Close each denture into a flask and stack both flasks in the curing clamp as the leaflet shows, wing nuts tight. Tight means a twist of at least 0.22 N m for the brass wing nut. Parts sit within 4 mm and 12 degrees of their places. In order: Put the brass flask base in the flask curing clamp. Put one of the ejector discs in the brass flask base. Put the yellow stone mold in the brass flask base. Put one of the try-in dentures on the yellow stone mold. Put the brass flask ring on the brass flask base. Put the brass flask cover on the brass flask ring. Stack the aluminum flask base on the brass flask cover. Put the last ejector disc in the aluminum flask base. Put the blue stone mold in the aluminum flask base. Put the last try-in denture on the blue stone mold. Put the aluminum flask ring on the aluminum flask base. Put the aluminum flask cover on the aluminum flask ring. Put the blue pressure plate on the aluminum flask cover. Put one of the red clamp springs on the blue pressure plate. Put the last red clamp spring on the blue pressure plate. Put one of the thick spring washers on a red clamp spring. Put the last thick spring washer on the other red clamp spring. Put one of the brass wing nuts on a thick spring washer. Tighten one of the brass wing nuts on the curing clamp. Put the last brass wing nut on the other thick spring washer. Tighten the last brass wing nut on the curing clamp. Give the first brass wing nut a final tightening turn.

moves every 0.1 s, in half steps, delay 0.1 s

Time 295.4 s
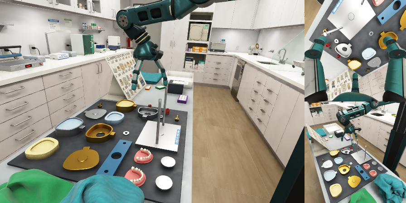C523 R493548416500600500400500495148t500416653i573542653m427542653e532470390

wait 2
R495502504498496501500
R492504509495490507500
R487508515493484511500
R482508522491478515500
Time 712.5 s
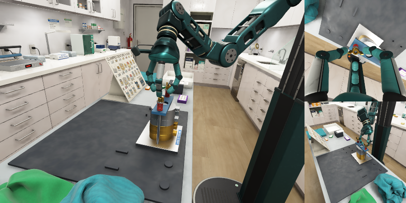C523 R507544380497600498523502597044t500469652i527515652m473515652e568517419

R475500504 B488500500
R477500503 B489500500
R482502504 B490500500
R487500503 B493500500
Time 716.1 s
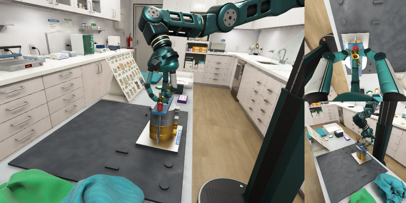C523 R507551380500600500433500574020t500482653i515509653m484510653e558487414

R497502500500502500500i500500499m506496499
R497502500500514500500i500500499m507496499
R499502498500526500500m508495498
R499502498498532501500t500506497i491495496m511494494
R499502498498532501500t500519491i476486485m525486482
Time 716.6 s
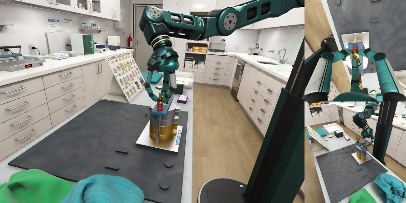C523 R507551380500600501440500580020t500479653i515509653m486508655e559491414

R498502497500534500500t500530483i465480472m536479468
R498500494500534500500t500531480i463478467m537478464
R495500494498534501500t500529481m536479466
R494500492498534501500t500527483m535480467
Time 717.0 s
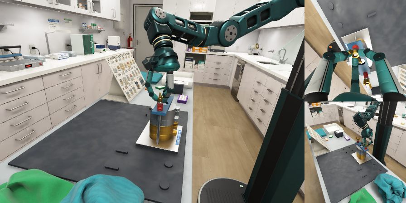C523 R508551381500600500459500591013t500484651i515509653m490506652e563500416

R491500495500528500500t500524484
R489500496499520498500t500523485i459477465m533481469
R488500497499516498500
R488500497499516498500
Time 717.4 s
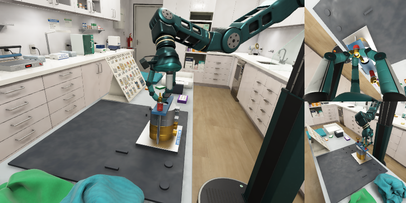C523 R509551380499600501475499597011t500487649i517510653m492505651e566505417

R488500497499516498500m533482470
R488500497499516498500m533483470
R488500497499516498500m533483470
R488500497499516498500i459477464m533483470
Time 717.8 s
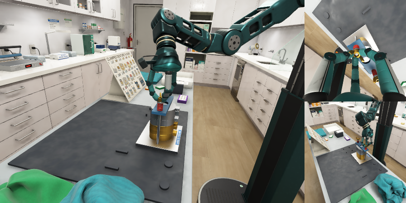C523 R509551380499600501483499599011t500487650i517510653m492505651e567506417

R488498497499516498500i458477464m533483470
R488498497499516498500i458477464m533484470
R486500498499516498500m533484471
R486500498497518500500t501522486m533485472
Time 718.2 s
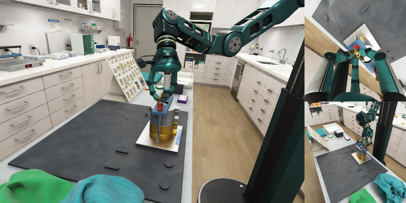C523 R509551380500600501491499600011t500487649i517510653m492504650e568508417

R494504499500498500500t501522486m533485472
Rt501521486m533486472
Rt501521486i457476463m532486472
Rt501521486i458476463m533486472
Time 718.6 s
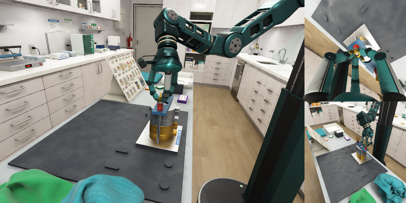C523 R509551380499600501489498599010t500488649i517510653m493504650e568508417

Rt501521486i457476463m533487472
R494502499499506498500t501521486i457476463m533487472
R493502498499512498500t501521487i457476463m533487473
R493502498499518498500t501521487i457476463m533487473
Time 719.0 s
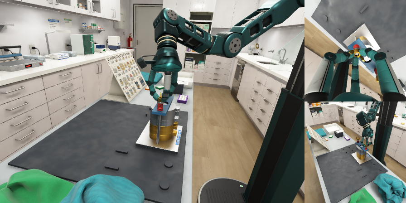C523 R509551380499600501490499600010t500488649i518510653m493504650e568508417

R493502498499522498500t501520487i457476462m533488473
R493502498499524498500t501520487i457476462m532488473
R491502495499524498500t501521487i457476462m531489475
R489504493499524498500t501522486i457476462m529490476
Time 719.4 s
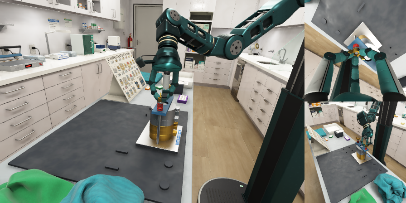C523 R510551381499600501502499600009t500486650i517510653m495503649e570511417

R489504493499524498500t501522486m529491476
R489504493498524497500t501521487i457475461m529491477
R488504494498524497500t502520488m529492478
R488504494498524497500t502516490m529492477
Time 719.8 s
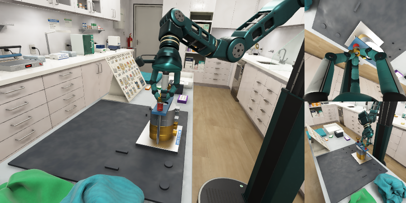C523 R510551380498600502515499599007t500491648i519511653m495503649e572513417

R488504497498520497500t502514490i455475460m529492477
R487504500498516497500t502513491i454474460m529493478
R487504500496514498500t502512492m528494479
R493504501500500500500t502511492i453474459m528495479
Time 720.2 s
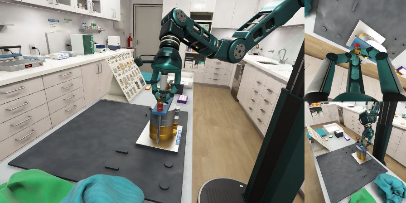C523 R510551379499600503524498597007t500493647i521512654m496502649e573513416

Rt503511493i452475460m528484473
Rt503512492i452476459m528484472
Rt503512493i452476459
Rt503512493i452476459m527484474
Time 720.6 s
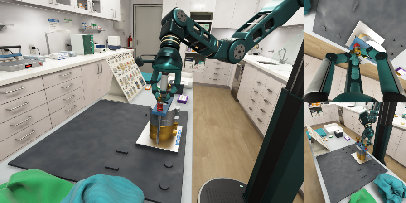C523 R510551379498600503521497598007t500492647i521512654m496502648e573513416

R496502498500500500500t503511494i452477459m528484473
Rt503511493i451477458
Rt503511493i451477458
Rt503511494i451478458
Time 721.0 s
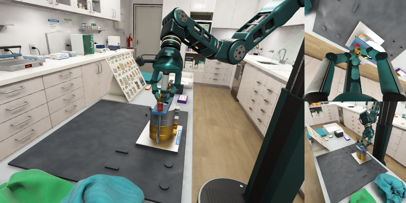C523 R510551379497600503519498598007t500492648i521512654m496502648e573514417

Rt503511494i451478458
R494504499500504497500t502506497i468485482m517490487
R493504501501502494500t500501500i496498499m502499499
R493504501501496494500t500499500i501500500m499500500
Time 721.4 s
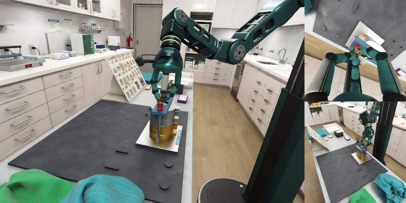C523 R510551379497600502519498598008t500492648i521512654m496502648e573514417

R493506501500490497500t500498500m498501500
R491504502500484497500t500497499i500500499m498501499
R492502503500482497500t500496500i501500499
R494496502500482500500t500487503i504503499m489506502
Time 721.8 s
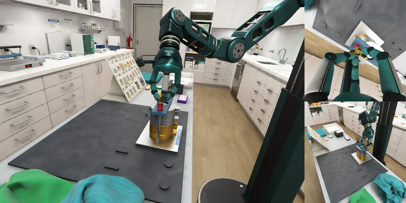C523 R510551379499600502511498599013t500490648i523513654m493504649e572512417

R494488502500484500500t500478504i509505498m482510503
R494478499500488500500t500474505i506503499m483510503
R497474500t500477503i502501499m488507502
R500476500t500491502i498499500
